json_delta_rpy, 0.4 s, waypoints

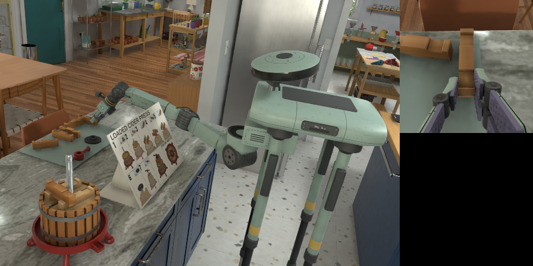R 1013 -248 47, 60 -8 -80, -13 -99 0, 21. Base. Camera 191 1308 808, 15 -90 -41, -97 -22 13

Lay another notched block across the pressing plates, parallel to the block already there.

{"arm": {"position": {"x": -6.6, "y": 8.5, "z": 57.4}, "rotation": {"roll": 0.0, "pitch": 0.1, "yaw": 0.0}, "grip": 0.00}}
